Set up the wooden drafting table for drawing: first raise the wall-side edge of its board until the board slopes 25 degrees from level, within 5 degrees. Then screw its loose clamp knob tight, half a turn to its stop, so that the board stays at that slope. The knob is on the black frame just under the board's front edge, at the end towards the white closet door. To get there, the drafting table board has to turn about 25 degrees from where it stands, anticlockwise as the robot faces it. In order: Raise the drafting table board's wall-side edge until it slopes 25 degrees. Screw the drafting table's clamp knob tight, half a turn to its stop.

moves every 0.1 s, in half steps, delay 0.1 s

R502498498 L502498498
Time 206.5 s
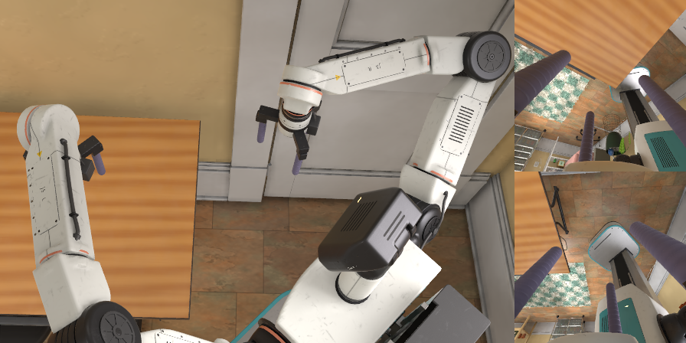C563 R540812425500600500571500570116e635750449 L426798386500600500571500570116e458730292

R498502500500502502500
R494510503499504506500
R489522508498506511500
R482532513497508517500
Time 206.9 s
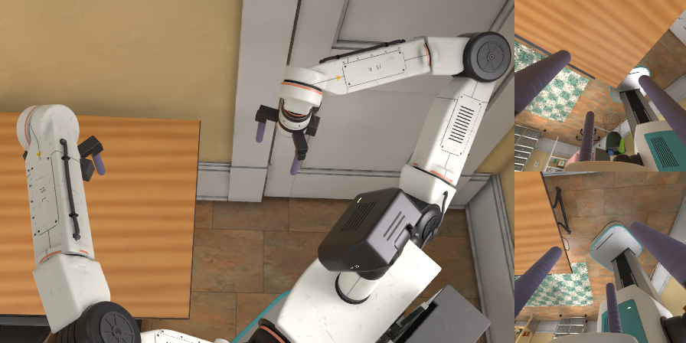C563 R539815426496600499573504568116e637753451 L426797386500600500571500570116e458730293

R477542518496512523500
R473552521495516529497
R470554524494518532500
R468554524494516532496
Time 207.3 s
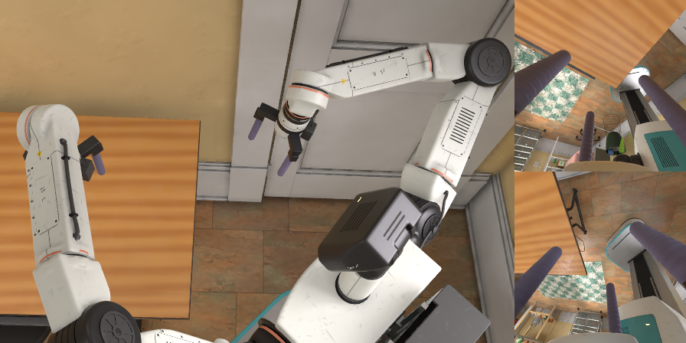C563 R532826431476597497578522559114e644766454 L426797386500600500571500570116e458730292

R468554524496516531500
R468552524496518531500
R468552524496518531500
R468554526496516531500
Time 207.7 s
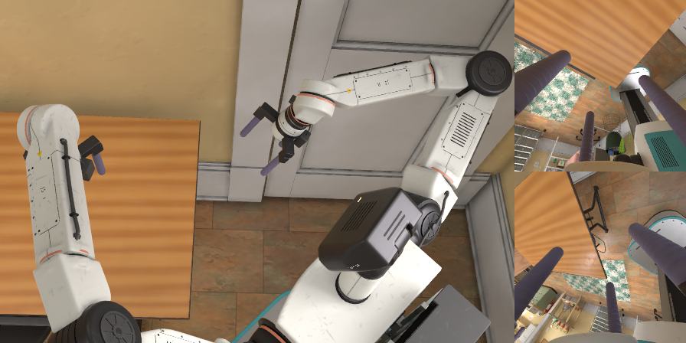C563 R525838437454589497577542548112e651780455 L426797386500600500571500570116e458730292

R470554526494516532500
R470552526494518532497
R470550526496518531500
R470550526496518531500
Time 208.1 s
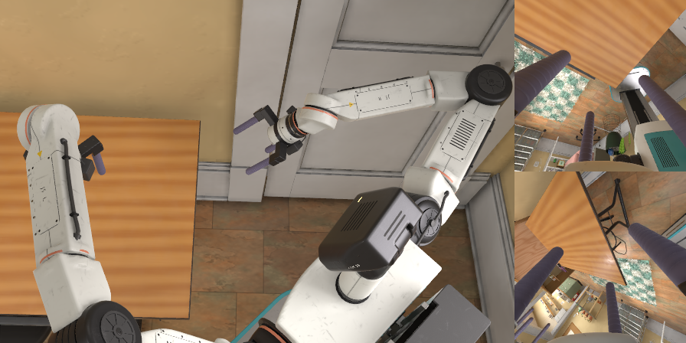C563 R518850443435576500571561535110e657791454 L426797386500600500571500570116e458730293

R472548525495516529500
R476542523497514527500
R479536520498514523500
R485530517498512521500
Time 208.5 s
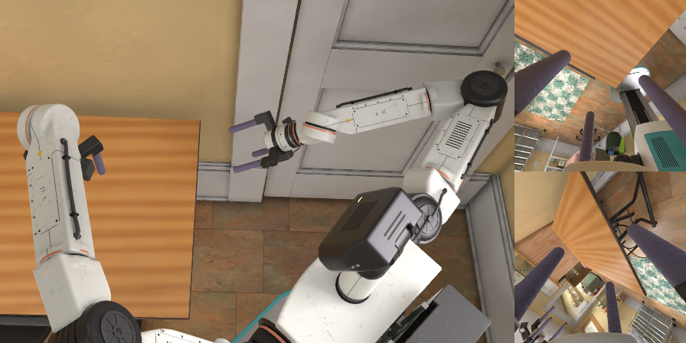C563 R512861448421562506561575525109e656795454 L426797386500600500571500570116e458730293

R486526515497508517497
R488522512499508514500
R488522512499508514500
R488520510499508514500
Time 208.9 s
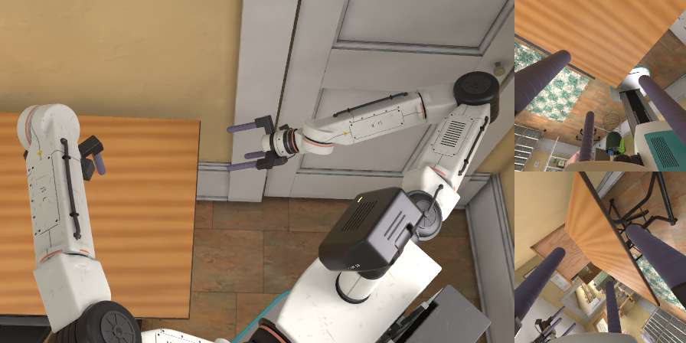C563 R509867452415551511552583520106e655799455 L426797386500600500571500570116e458730293

R488520510499508514500
R488520510497508515500
R490520512496508513500
R490520512498508513500
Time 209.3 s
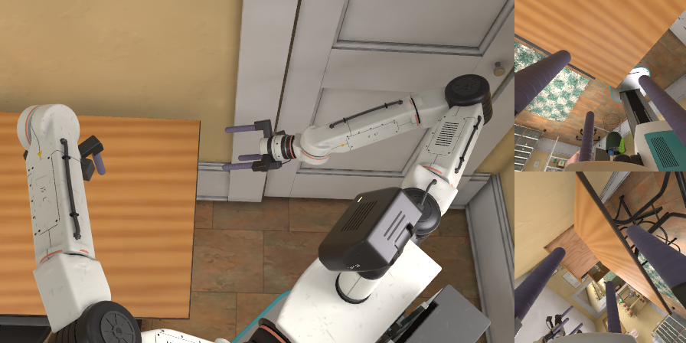C563 R506872454411543514545588515106e652804457 L426797386500600500571500570116e458730293

R488520512499508514500
R486522513499508516500
R486524515499508516500
R486524515497508517495
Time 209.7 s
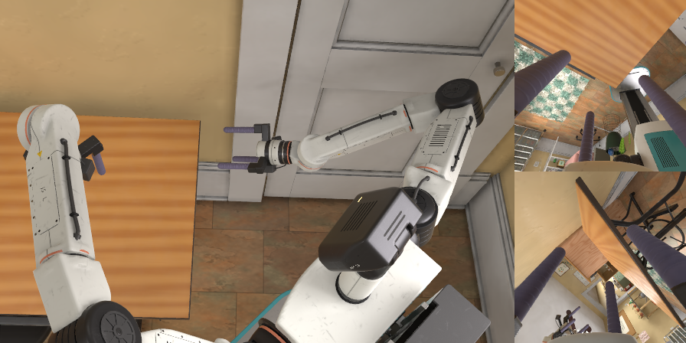C563 R503877458408533519536593511106e648811458 L426797386500600500571500570116e458730292

R485528517495512519500
R483532519496512521500
R482536522496514523500
R478542524497516527496e454566502
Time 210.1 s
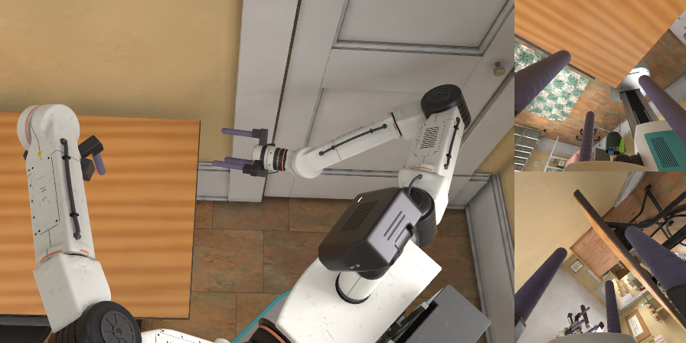C563 R499885463406520527522598505101e641820460 L426797386500600500571500570116e458730292

R478544524497516527493
R482540524496514525500
R485530519498512521500
R492520510498508513500
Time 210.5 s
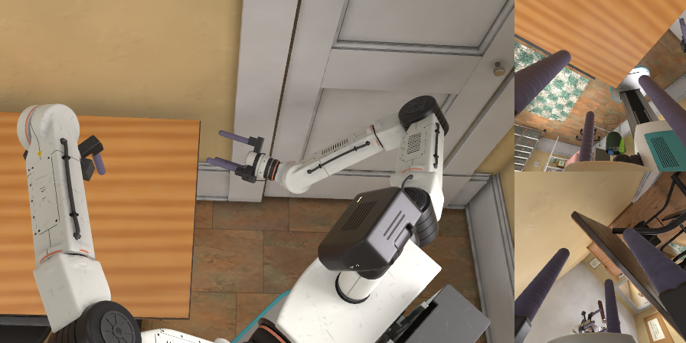C563 R495894468407503536503600501094e631833459 L426797386500600500571500570116e458730292

R497510505499504506500
hold
hold
hold
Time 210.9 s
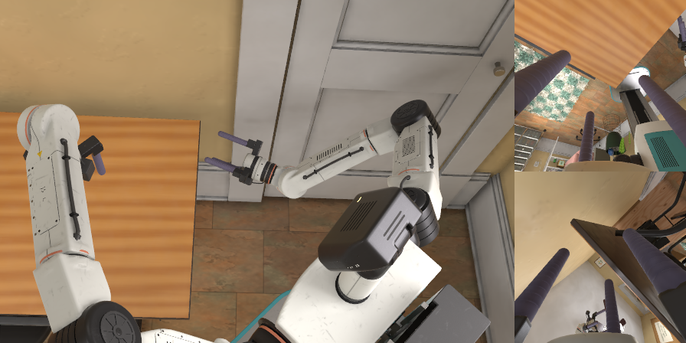C563 R494896469407500538500600500094e630835459 L426797386500600500571500570116e458730292

hold
hold
hold
R500496498
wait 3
R489498504500500500495
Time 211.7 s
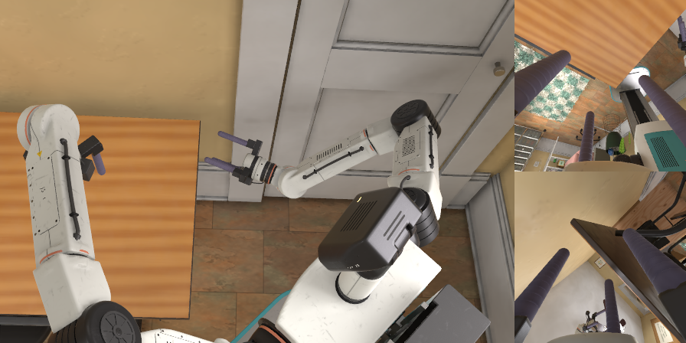C563 R494895469407500538500600500094e630835459 L426797386500600500571500570116e458730292

R472498511500500500488
R457496518
R449496522500500500482
R445498522e456516502
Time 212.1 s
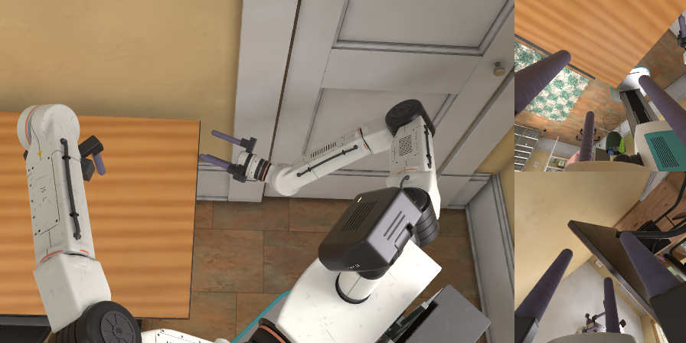C563 R487895472407500538500600500077e622836460 L426797386500600500571500570116e458730292

R447498522500500500496
R456498516
R468494512
R485498507
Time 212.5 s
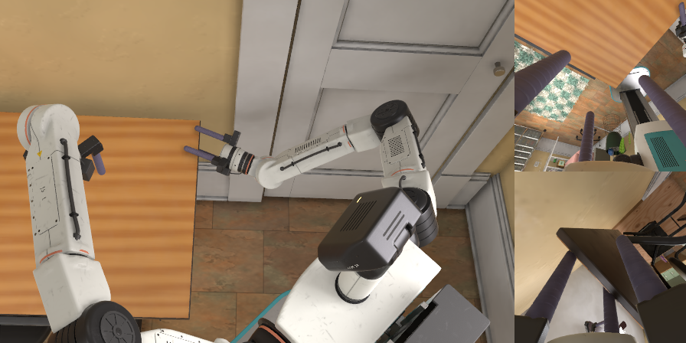C563 R475895477407500537500600500070e614839460 L426798386500600500571500570116e458730292

R496498501
hold
R502498498500502500460
R502498500500502500460
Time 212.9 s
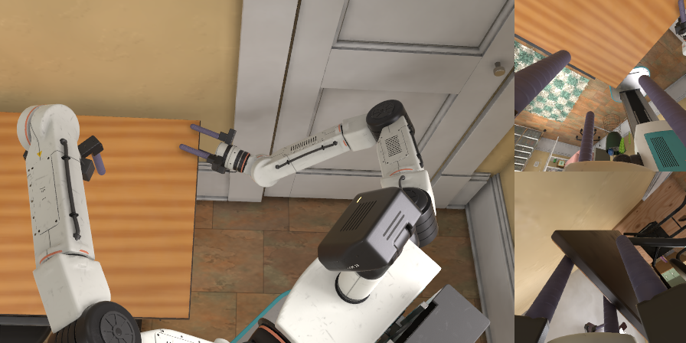C563 R475895477407500538500600500070e614839460 L426797386500600500571500570116e458730292

R500498500500500500460
R500498500500500500460
R502498498500500500460
R502496498500500500470
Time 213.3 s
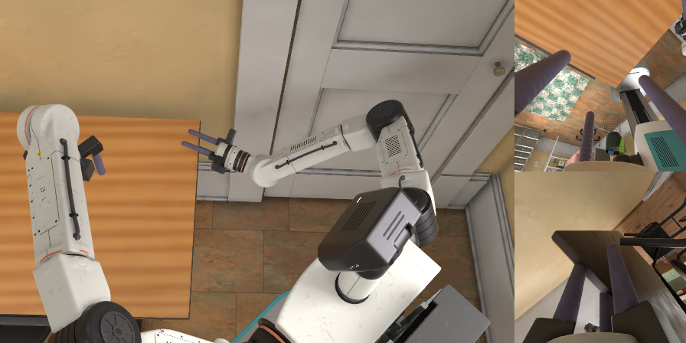C563 R474895477408500538500600500027e614839461 L426797386500600500571500570116e458730292

R502500498
hold
R502498498
R502486498504500499500
R501472496508500501500
R501450494512500500500
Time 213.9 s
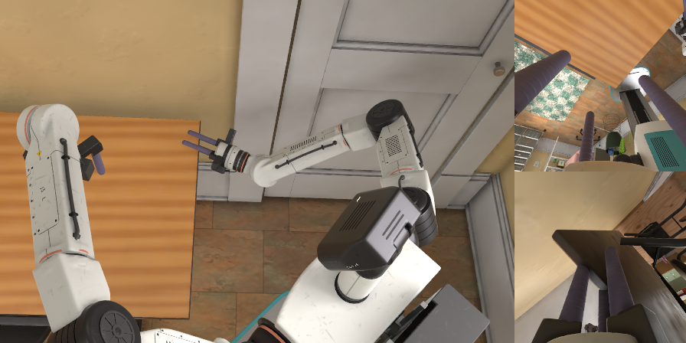C563 R474895477408500538500600500027e614838461 L425798386500600500571500570116e458730292

R501426492518498501500
R500400488525498502500e520472509
R501388484527498501500e522472508
R500386480527498501500e518470509 L504496491
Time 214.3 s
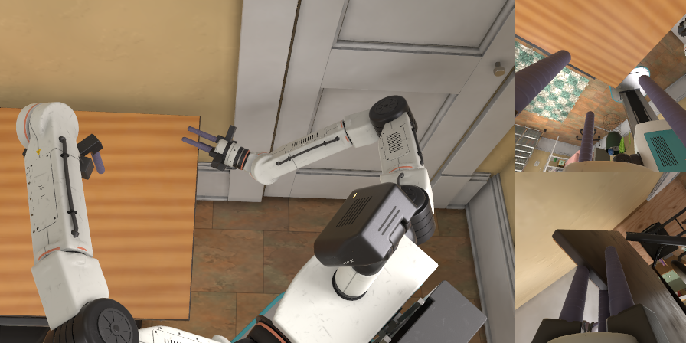C563 R474885477408497538501599510027e617835462 L426798386500600500571500570116e459730291

R500388476527498501500
R501388471525498502500
R502388467525498502500
R501390463525500502500
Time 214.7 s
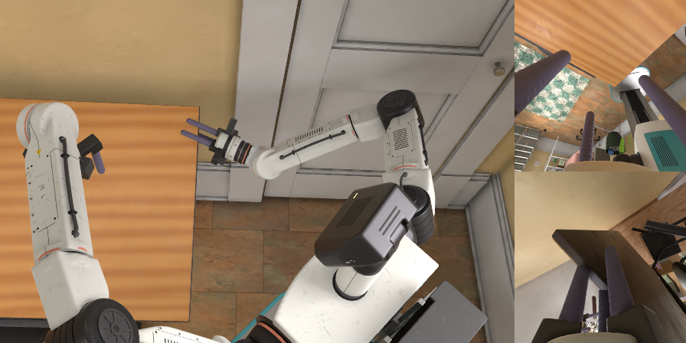C563 R474869473408491537501597525027e621830463 L425798387500600499571500570116e458730292

R501396461523500502500
R501404461520498500500e509484502
R503410461518498501500e509484502
R501420463514500501500
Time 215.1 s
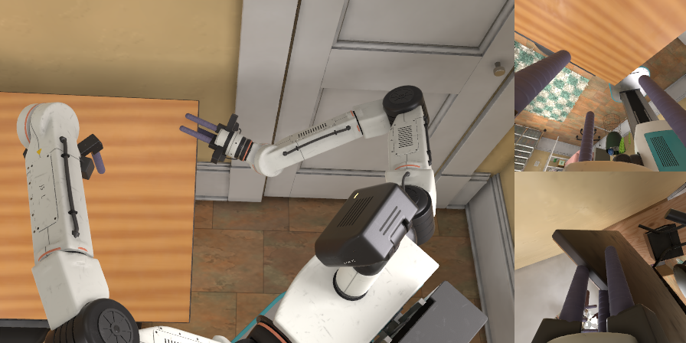C563 R474857469408487536501593537027e623827464 L426798387500600499571500570116e458730292

R502430465513500502500
R501444471 L505496493
hold
hold
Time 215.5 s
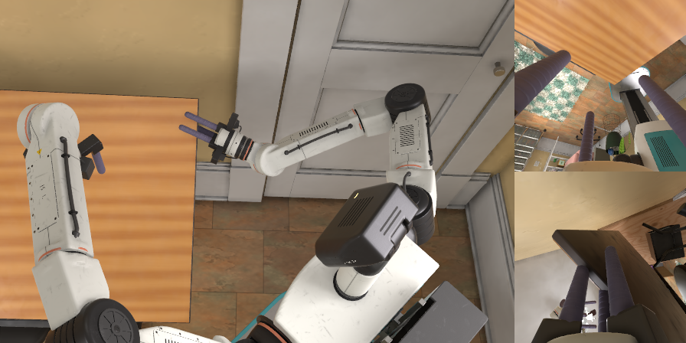C563 R474852467408485535501591541027e623825464 L426798387500600499571500570116e458730292

R502462479
R503464481504500499518
R502480489502500500500
R501494496500498500540
R503502508500502500540
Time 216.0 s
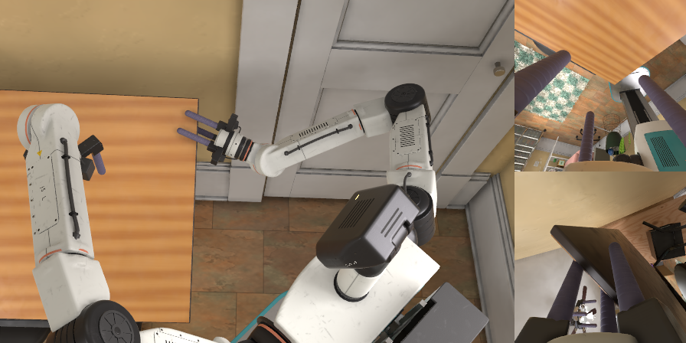C563 R475851466407484534500591541063e623825464 L426797385500600500571500570116e458729292

R501510506500502500530 L498502502
hold
R500498500
R509498494
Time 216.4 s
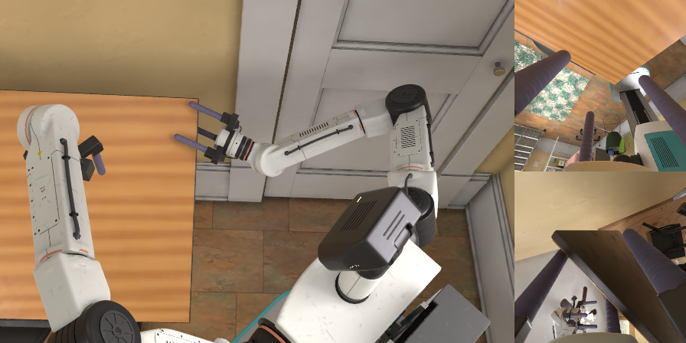C563 R475853467408485535500591541093e623826464 L426798386500600500571500570116e458730293

R524500485
R542506476
R557510469
R570514461502500500500e552500484
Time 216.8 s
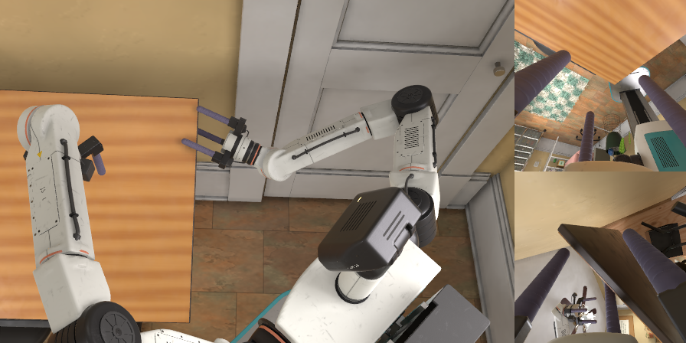C563 R485855461408485535501591541093e629825463 L426798386500600500571500570116e458730292

R573518456504500499500e556502482
R562524452508498499500
R543532449514498499500
R521540447522496498500
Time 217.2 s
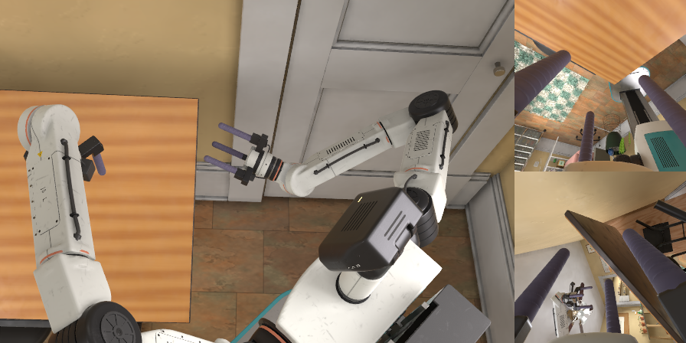C563 R497862450407484533502588548093e639826459 L426797386500600500571500570116e458730292

R504548442529496495500
R493552442533496494500
R489552441533496494500
R489554441533496492500e470546491
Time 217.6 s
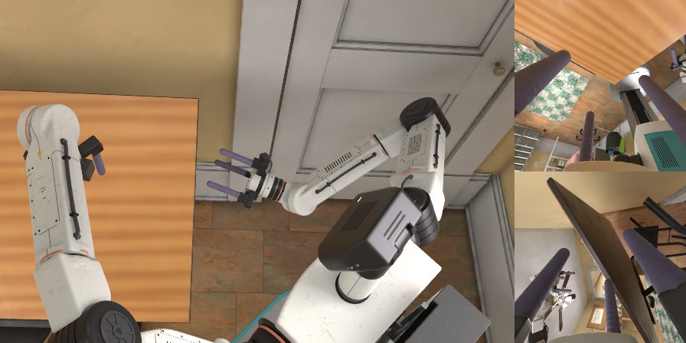C563 R496872439405481526504575566093e633834458 L426798386500600500571500570116e458730293

R489556439533496492500e471548487
R489554441533496492500
R489554441533496492500
R489554441533494494500
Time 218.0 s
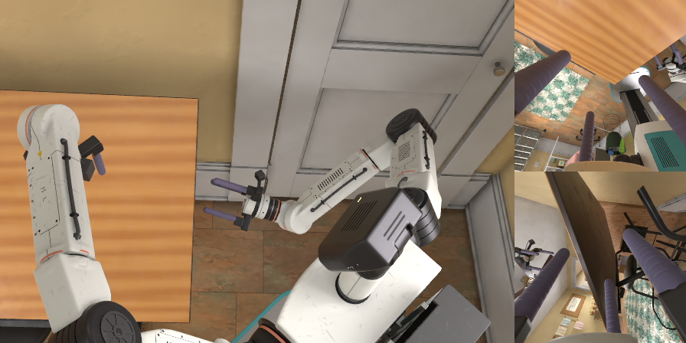C563 R493885426404481519506555584093e626844456 L426797386500600500571500570116e458730292

R489556441531494492500
R489554441531496492500
R487552441531496492500e473542476
R475546444525498493500e469544475
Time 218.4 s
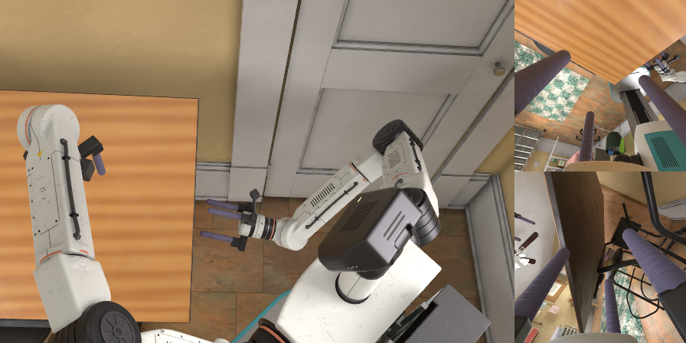C563 R490897413402482511505532595093e620853451 L426798386500600500571500570116e458730292

R465540443519498494500e459542475
R451532444511498496500e448540473
R441524446506498499500e442540470
R435520445e437540465
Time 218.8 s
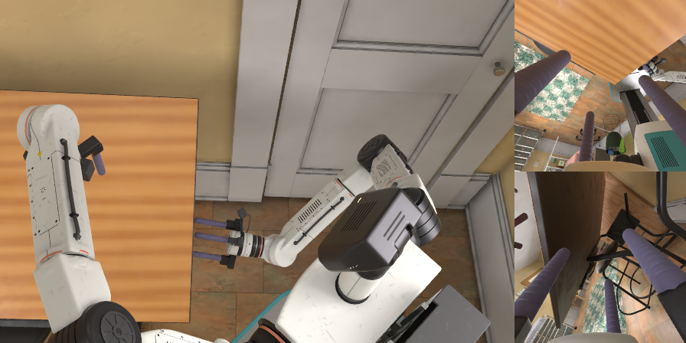C563 R480905401402483508504522597093e609863445 L426798386500600500571500570116e458730292

R433516447500500498500e436536463
R438514452e443530466 L502498500
R450512460
R466508472
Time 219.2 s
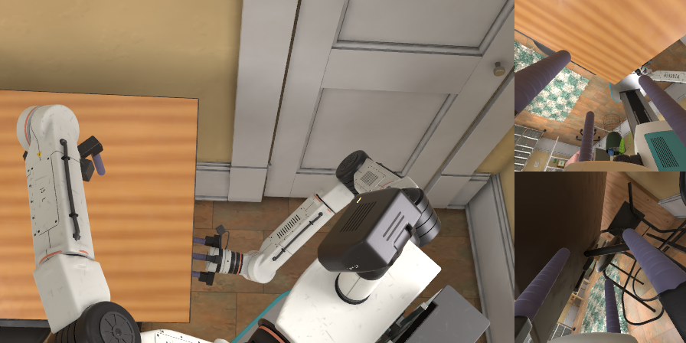C563 R466909390402484508504522597093e596870437 L426798386500600500571500570116e458730293

R481504483
R492502491
hold
hold
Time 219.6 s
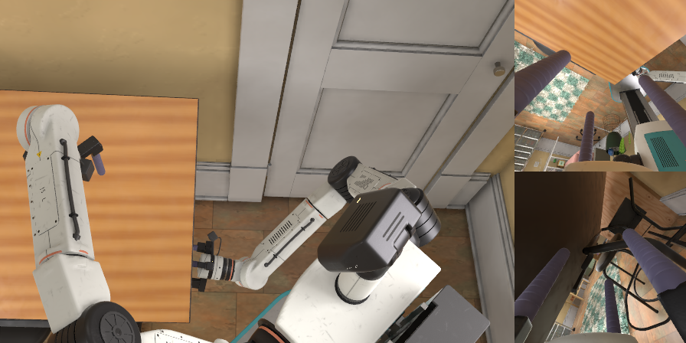C563 R463910388402484508504522597093e593871435 L426798386500600500571500570116e458730293

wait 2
R488492502
R474486503
R458482504
R448478506
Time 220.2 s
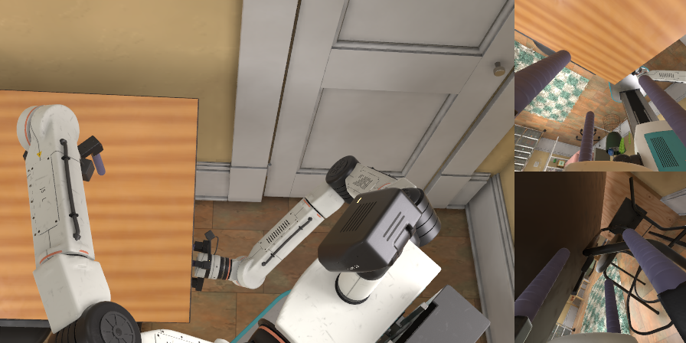C563 R459908388402484508504522597093e589870435 L426798386500600500571500570116e458730293

R448478506e466496492
R454486504e472498489
R462488503
R466490504
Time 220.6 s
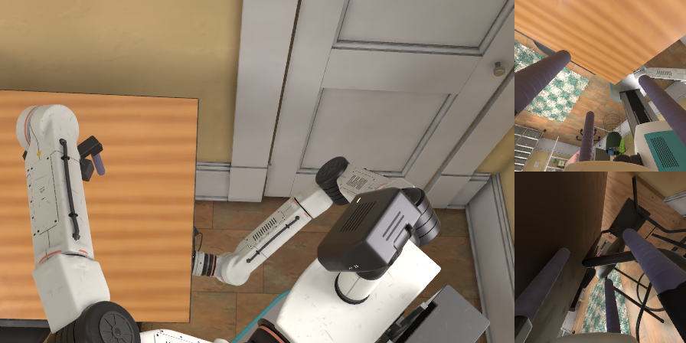C563 R447905390402484508504522597093e582869433 L426798386500600500571500570116e458730293

R476494502
R484498503
R492508503
R499518506
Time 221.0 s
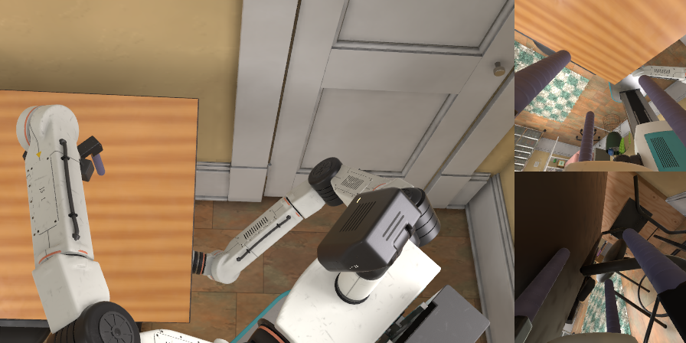C563 R442904390402484508504522597093e578869432 L426798386500600500571500570116e458730293

R503522508
R503524506
R502524502
R501522496
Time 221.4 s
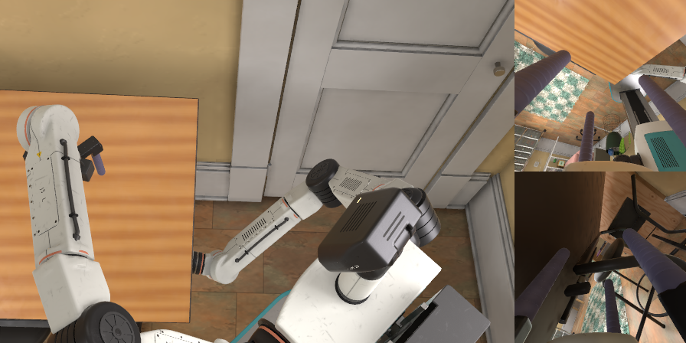C563 R442909392402484508504522597093e577869430 L426798386500600500571500570116e458730293

R502520489
R501518486
R503512481e498514480
R502508477
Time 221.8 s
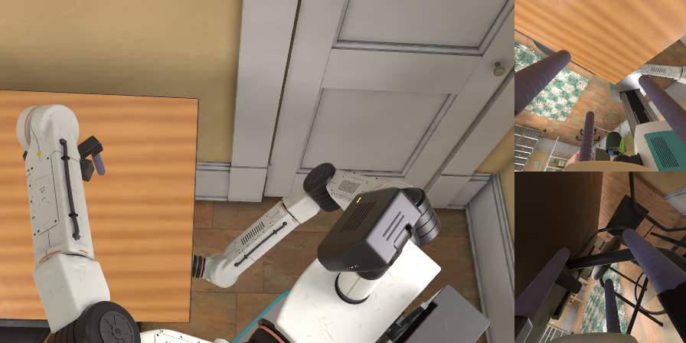C563 R442914389402484508504522597093e576872427 L426798386500600500571500570116e458730293

R502504475
R502498475
R502492475
R502488475
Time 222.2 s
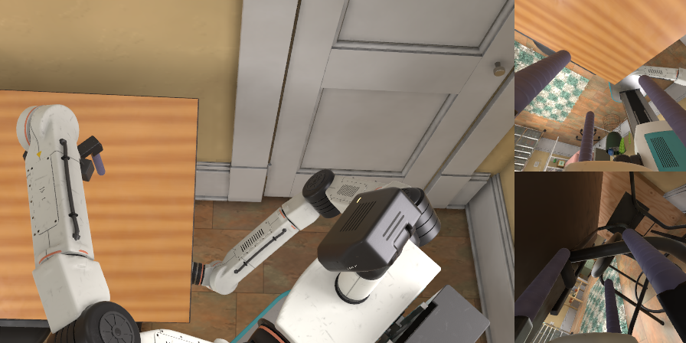C563 R442915385402484508505522597093e575873424 L426798386500600500571500570116e458730293

R500484480
R501484486
R501486492
hold
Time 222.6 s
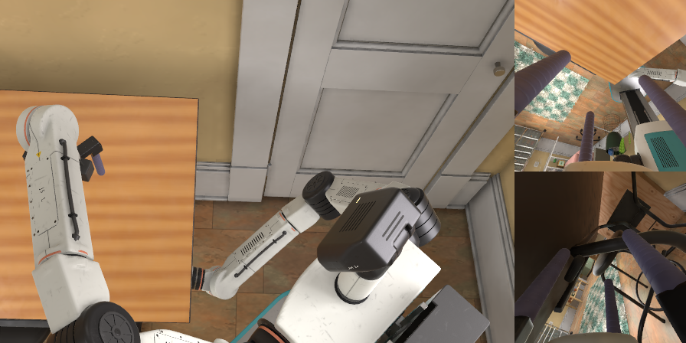C563 R442914382401486509505521598092e575874424 L426798386500600500571500570116e458730293

hold
R501490496
R506496497
R520504496
R538514497
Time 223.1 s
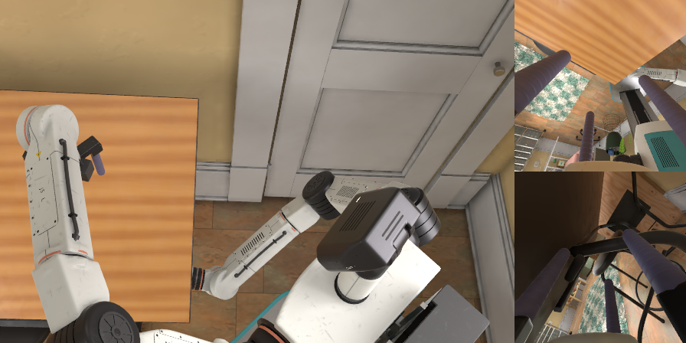C563 R443914381402485508505521598093e576874424 L426798385500600500571500570116e458730292

R561522499e540512507
R581524497500500502504e555514510 L502498502
R595524495e561510513
R598520492500500500512e563506513
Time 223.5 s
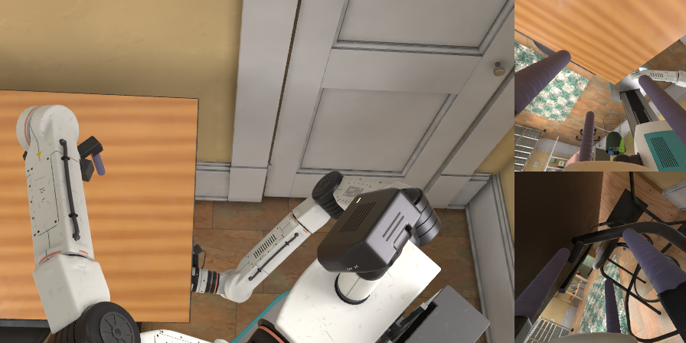C563 R458919381402484508504522598093e588876426 L426798386500600500571500570116e458730293

R600518492e565502510
R601514494500500502508e563500509
R598514492e560500507
R592514493500500502503e556500506
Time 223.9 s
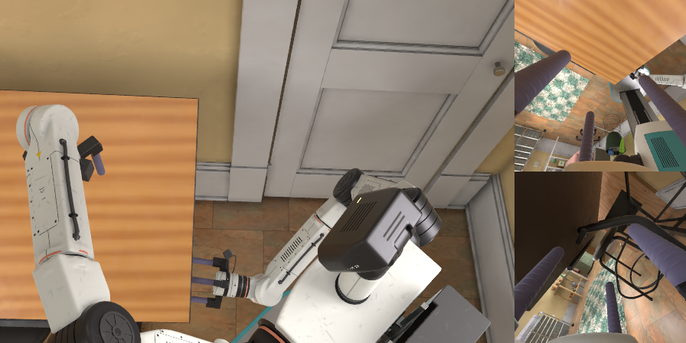C563 R480923379401485508504522598113e602876429 L426798386500600500571500570116e458730293

R572510495
R546504496
R522502498
hold
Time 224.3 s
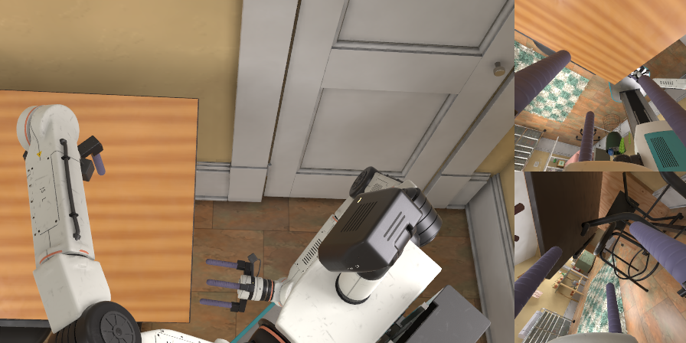C563 R494925378401485508504522598116e609875430 L426798386500600500571500570116e458730293

hold
hold
hold
hold
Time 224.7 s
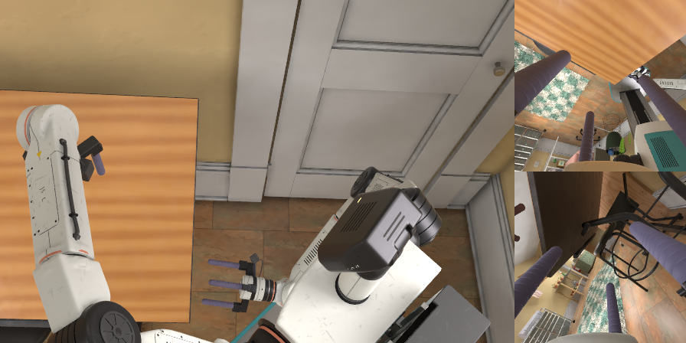C563 R494925378402484508504522598116e609876430 L426798386500600500571500570116e458730293

hold
hold
hold
hold
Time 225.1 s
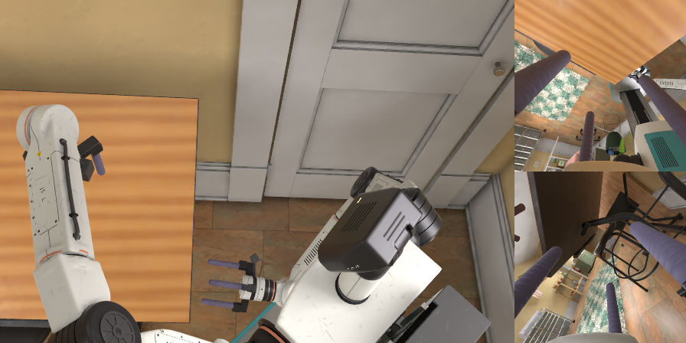C563 R494925378402484508504522598116e609876430 L426798386500600500571500570116e458730293

done
